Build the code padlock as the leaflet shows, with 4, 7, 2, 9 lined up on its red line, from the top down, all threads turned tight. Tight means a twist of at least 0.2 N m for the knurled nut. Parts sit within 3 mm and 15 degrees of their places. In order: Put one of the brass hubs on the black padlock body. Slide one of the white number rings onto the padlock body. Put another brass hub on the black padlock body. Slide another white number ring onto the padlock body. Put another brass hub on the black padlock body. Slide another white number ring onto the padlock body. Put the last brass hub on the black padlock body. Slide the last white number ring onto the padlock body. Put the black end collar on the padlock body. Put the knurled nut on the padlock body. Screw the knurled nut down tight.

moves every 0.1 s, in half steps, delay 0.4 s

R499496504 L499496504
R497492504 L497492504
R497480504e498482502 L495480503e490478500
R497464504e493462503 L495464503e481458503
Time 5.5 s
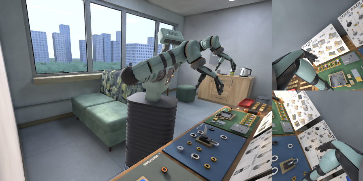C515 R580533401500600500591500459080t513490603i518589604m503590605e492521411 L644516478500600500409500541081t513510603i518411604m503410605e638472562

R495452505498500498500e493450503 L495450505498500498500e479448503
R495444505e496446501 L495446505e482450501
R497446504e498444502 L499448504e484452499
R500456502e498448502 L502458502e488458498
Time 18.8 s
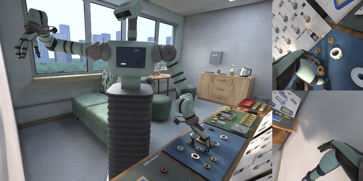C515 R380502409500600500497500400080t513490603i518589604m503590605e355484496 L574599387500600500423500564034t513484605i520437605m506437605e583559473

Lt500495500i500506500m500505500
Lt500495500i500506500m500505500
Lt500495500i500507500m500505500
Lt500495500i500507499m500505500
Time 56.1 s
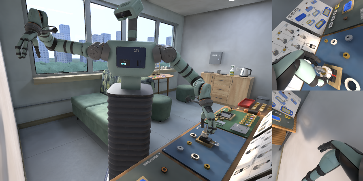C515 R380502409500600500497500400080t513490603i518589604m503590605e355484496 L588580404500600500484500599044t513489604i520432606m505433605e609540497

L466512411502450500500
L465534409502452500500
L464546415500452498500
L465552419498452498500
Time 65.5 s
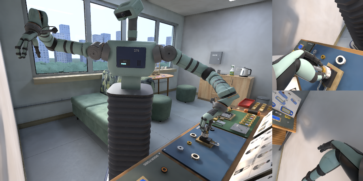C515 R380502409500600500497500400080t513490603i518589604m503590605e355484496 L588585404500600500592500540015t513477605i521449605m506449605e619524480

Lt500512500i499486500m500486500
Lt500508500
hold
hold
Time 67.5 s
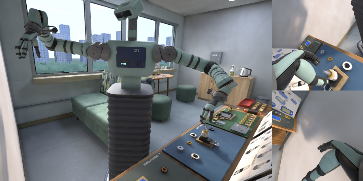C515 R380502408500600500497500400080t513490603i518589604m503590605e355484496 L587571405501600500580499560046t513490605i520432605m506432606e623514485

L497578506498450500500
L500562500500468498500
L500542500500484498500
L500522500
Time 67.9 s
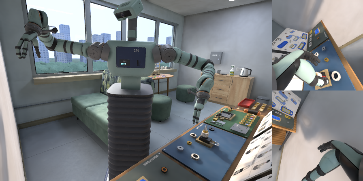C515 R380502409500600500497500400080t513490603i518589604m503590605e355484496 L579581416499600500536500593046t513490605i520432605m506432606e621518500

L502506500500498500500
L502498500
hold
hold
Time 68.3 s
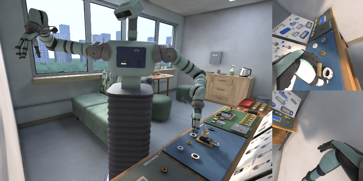C515 R380502409500600500497500400080t513490603i518589604m503590605e355484496 L579591416500600500521500598046t513490605i520432605m506432606e614531504

hold
hold
L502498498
hold
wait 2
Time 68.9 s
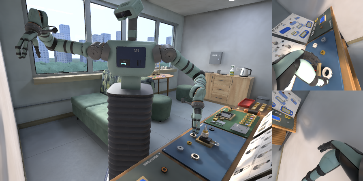C515 R380502409500600500497500400080t513490603i518589604m503590605e355484496 L579591416500600500521500598046t513490605i520432605m506432606e614531504

L500508502t500497500i500501500m500501500
L500518502t500493499i500503500m500503499
L500522500t500497500i500502500m500503500
L500520500t500497500m500502500
L500518500t500493499i500504499m500504499
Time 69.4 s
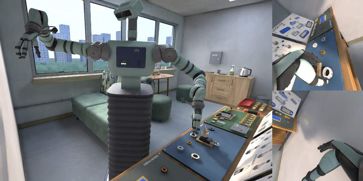C515 R380502409500600500497500400080t513490603i518589604m503590605e355484496 L579591416500600500521500598046t513490605i520432605m506432606e614531504

L500516500t500501500i500501500m500501500
L500510500t500502500
hold
Lm500499500
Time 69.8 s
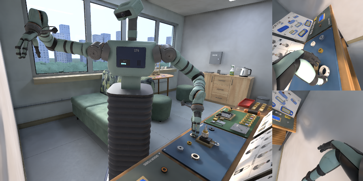C515 R380502409500600500497500400080t513490603i518589604m503590605e355484496 L579596416500600500521500598039t513486605i520434605m506434605e612533504

hold
Lt500497500i500503500m500502500
Lt500495500i500505500m500504500
Lt500495500
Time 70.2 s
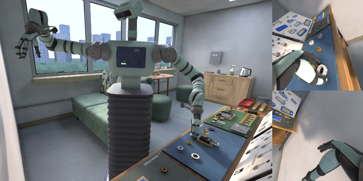C515 R380502409500600500497500400080t513490603i518589604m503590605e355484496 L579598416500600500521500598038t513486604i520434605m506436605e611535504

Lt500495500i500505500m500505500
Lt500496500i500505500m500504500
Lt500499500i500505500m500505500
Lt500498500i500501500m500501500
Lt501491498i500502499m500503499
Lt501484496i499505499m499505498
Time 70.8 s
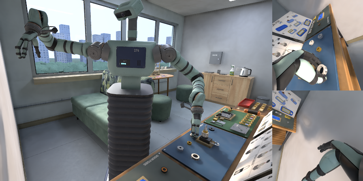C515 R380502409500600500497500400080t513490603i518589604m503590605e355484496 L579599416500600500521500598029t513482605i520440605m506440605e611535504

Lt501482495i499507498m499507497
L502496502i499508498m499508497
L502484502i499509498
L500470500500502500500
L500462500500516500500
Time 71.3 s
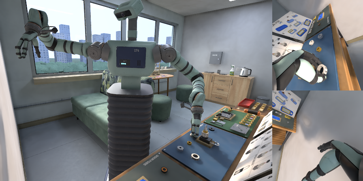C515 R380502409500600500497500400080t513490603i518589604m503590605e355484496 L579599416500600500521500598026t513480604i520441605m505441605e611535504

L500456500500532500500
L500448500500550500500
L500442500500564500500e551376438
L502436498502570500500e535382437
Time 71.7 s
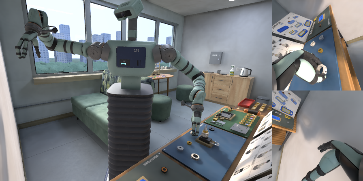C515 R380502409500600500497500400080t513490603i518589604m503590605e355484496 L579594416500600500523500597025t513479604i520442605m505442605e613533504

L504436499502572500500e517418450
L503436494500574502500e505464468
L506444491499576504500
L516466476502578502500
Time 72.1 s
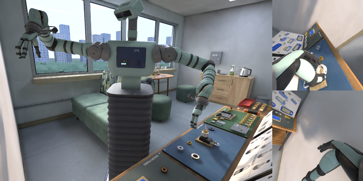C515 R380502409500600500497500400080t513490603i518589604m503590605e355484496 L579583416501600500560499580025t513479604i520442605m504442605e623512495

L529490462502576502500
L532502457500568502500
L527504460500560500500
L521502471500546498500
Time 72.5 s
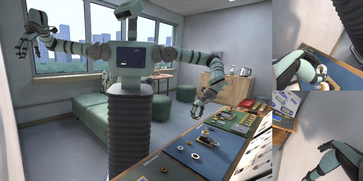C515 R380502409500600500497500400080t513490603i518589604m503590605e355484496 L581571415501600500593499536025t513479604i520442605m504442605e625502486

L514500480500530498500
L505500493500514498500
L502498500500504500500
hold
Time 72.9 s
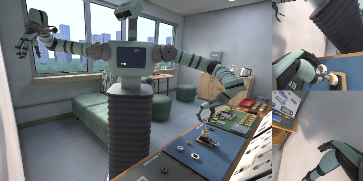C515 R380502408500600500497500400080t513490603i518589604m503590605e355484496 L587572405500600500599500485025t513479604i520442605m504442605e620513469

hold
L500514500500498498500
L502528502
L502536502
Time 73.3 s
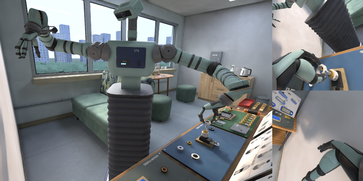C515 R380502409500600500497500400080t513490603i518589604m503590605e355484496 L588572404500600500598500478025t513479604i520442605m504442605e619514466

L500538502
L500528502498498500500
L500518502
L500514502
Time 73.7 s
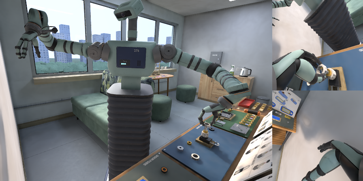C515 R380502408500600500497500400080t513490603i518589604m503590605e355484496 L588577404500600500598500479025t513479604i520442605m504442605e619516466

L502512502
L502506502
hold
L500498502
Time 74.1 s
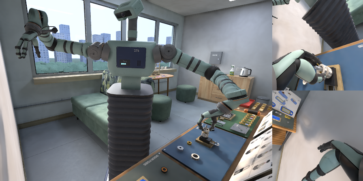C515 R380502408500600500497500400080t513490603i518589604m503590605e355484496 L588583404500600500598500480025t513479604i520442605m504442605e617520466

hold
hold
hold
Lt501488497i498507498m501506498
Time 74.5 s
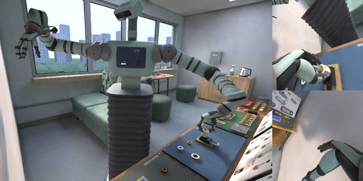C515 R380502408500600500497500400080t513490603i518589604m503590605e355484496 L588585404500600500598500480025t513479604i520442605m504442605e616521466

Lt500496499i499502499m500502499
Lt500501500i500499500m500499500
Lt500501500i501499500
Lt500501500i500498500m500498500
Lt500502500i500497500m500497500
Lt500506500i500493500m500494500
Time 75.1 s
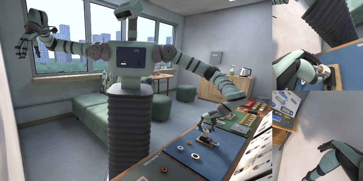C515 R380502408500600500497500400080t513490603i518589604m503590605e355484496 L588585404500600500598500480028t512481604i520441605m505441605e616521466

Lt500508500i500493500m500493500
Lt500506500
Lm501497500
hold
hold
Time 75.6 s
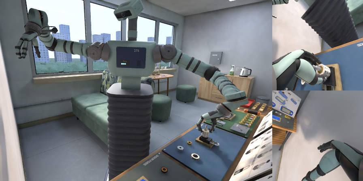C515 R380502408500600500497500400080t513490603i518589604m503590605e355484496 L588585404500600500598500480033t512483604i520438605m505438605e616521466

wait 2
L500496500
L500494500
L500490502
L502480502500496500500
L502470502500488500500
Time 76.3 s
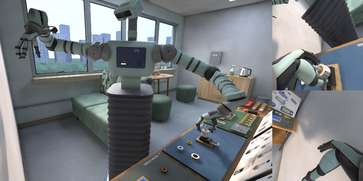C515 R380502408500600500497500400080t513490603i518589604m503590605e355484496 L588585404500600500598500480044t512489604i520433605m506432605e616521466

L500464502500468500500
L499464504500448500500
L499460504500432502500
L500458502500424502500
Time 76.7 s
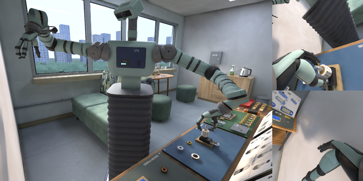C515 R380502408500600500497500400080t513490603i518589604m503590605e355484496 L588581404501600500599499484044t512489604i520433605m506432605e618519467

L500458502500422502500
L496462501500422500500
L484476497500422500500
L473492493498422500500
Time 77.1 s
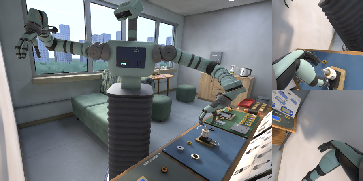C515 R380502408500600500497500400080t513490603i518589604m503590605e355484496 L588574404501600500597499525044t512489604i520433605m506432605e622513475

L465500494498426500500
L459502493500430502500
L461504489498428502500e491584503
L464504488498422500500e481610493
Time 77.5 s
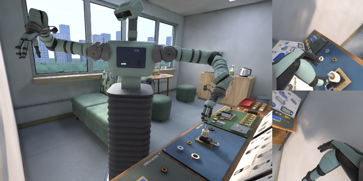C515 R380502409500600500497500400080t513490603i518589604m503590605e355484496 L585568403501600501560498580044t512489604i520433605m506432605e625496482

L467506490498420498500e469616477
L469512491498420498500
L477522492498420498500
L485532495500422498500
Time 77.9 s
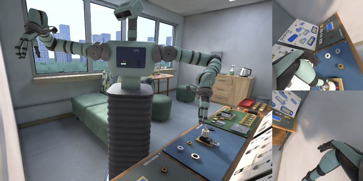C515 R380502408500600500497500400080t513490603i518589604m503590605e355484496 L577569401500600501516499599044t512489604i520433605m506432605e625504482

L488538498500422498500
L488540498501422496500
L490540498501422496500
L488540498500422498500e357608496
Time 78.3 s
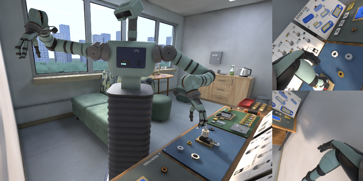C515 R380502409500600500497500400080t513490603i518589604m503590605e355484496 L572573400499600500457500590044t512489604i520433605m506432605e616527476

L488536498500428498500e331600504
L489534502502436498500e336570501
L491534505503454496500e385538497
L493530505503474496500
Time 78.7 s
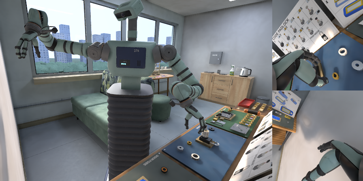C515 R380502408500600500497500400080t513490603i518589604m503590605e355484496 L570582398499600499414500550044t512489604i520432605m506432605e598549470

L497518504502488498500
hold
hold
L502498502
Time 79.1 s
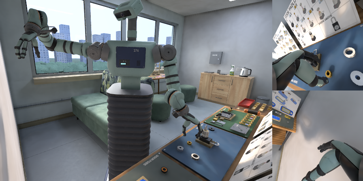C515 R380502408500600500497500400080t513490603i518589604m503590605e355484496 L567590398500600499401500511044t512489604i520432605m506432605e567565471

hold
L502506502
L502516500
L502522500e501500504
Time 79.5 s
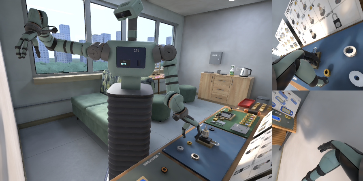C515 R380502408500600500497500400080t513490603i518589604m503590605e355484496 L567591398500600500400500507044t512489604i520432605m506432605e564565470

L504522503e497502506
L502520502e499502506
L502518502e499500504
L502510502
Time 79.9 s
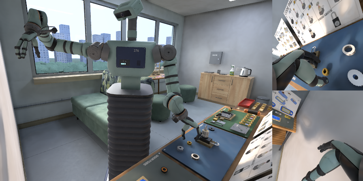C515 R380502408500600500497500400080t513490603i518589604m503590605e355484496 L567594398501600500400501507044t512489604i520432605m506432605e565565470

hold
hold
hold
Lt500495500i500504500m500504500
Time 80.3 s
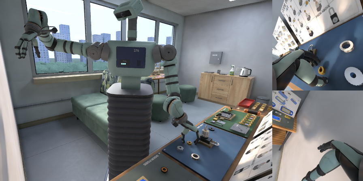C515 R380502408500600500497500400080t513490603i518589604m503590605e355484496 L567599399500600500400500507044t512489604i520432605m506432605e564565471

Lt500494500i500505500
Lm500505500
Lt500496500i500505500m500504500
Lt500496500i500505500m500504500
Lm500504500
Lt500497500i500505500m500504500
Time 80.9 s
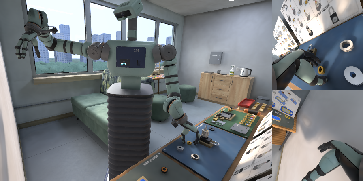C515 R380502408500600500497500400080t513490603i518589604m503590605e355484496 L567599399500600500400500507037t512485604i520436605m506436605e564565472

Lt500497500i500505500m500504500
Lt500496500m500504500
Lt500496500i500505500m500504500
Lt500496500i500505500m500504500
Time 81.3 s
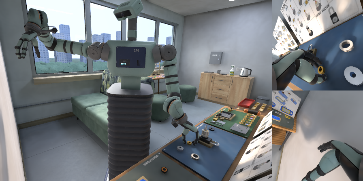C515 R380502408500600500497500400080t513490603i518589604m503590605e355484496 L567599399500600500400500507028t513481604i520441605m506440605e564565472

Lt500496500i500505500m500504500
Lt500496500i500505500m500504500
Lt500501500i499500500m500504500
Lt500498499i499502499m499500500
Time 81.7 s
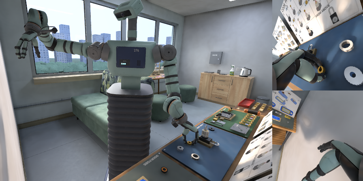C515 R380502408500600500497500400080t513490603i518589604m503590605e355484496 L567599399500600500400500507018t513477604i520447605m505445605e564565472

Lt501493498i499504498m500501499
Lt501489497i499505498m500502498
hold
L502492500i499505499m500503499
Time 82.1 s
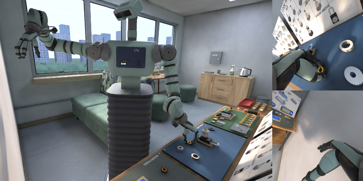C515 R380502408500600500497500400080t513490603i518589604m503590605e355484496 L567599399500600500400500507016t512477605i520449606m506448605e564565472

L502480500
L502470502500506500500
L504466503500520500500t501491498i499506498m500504499
L506468501500538500500e542496517
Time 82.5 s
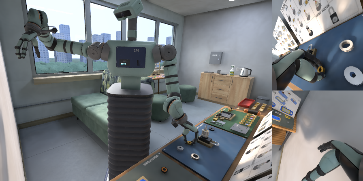C515 R380502408500600500497500400080t513490603i518589604m503590605e355484496 L567599399500600500400500507014t512475604i520449605m505448604e564565472

L508470501498556502500t501490498
L510468504500566502500t501488497i499506498m500505498
L507466505500572500500
L507468505500574500500e621434516
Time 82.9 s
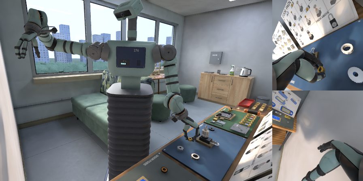C515 R380502408500600500497500400080t513490603i518589604m503590605e355484496 L567593398500600500402500518014t512475604i520449606m505448605e565565472

L508468503502574502500m499505498e620420512
L508466503502574502500
L508466503502576502500
L508464503502576502500
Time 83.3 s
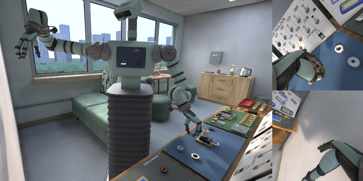C515 R380502409500600500497500400080t513490603i518589604m503590605e355484496 L569586399501600499423501564013t512475604i521450605m506448605e585559477

L510464504499574504500
L510464504499574504500
L508464501500576502500
L510468502500576502500
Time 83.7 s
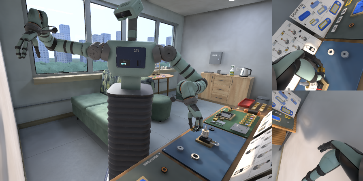C515 R380502408500600500497500400080t513490603i518589604m503590605e355484496 L570580399501600500470500595013t512475604i521450605m505448605e608541480

L516478503502574502500
L524486504502574502500e514434486
L530492505500572502500
L532498505500572502500
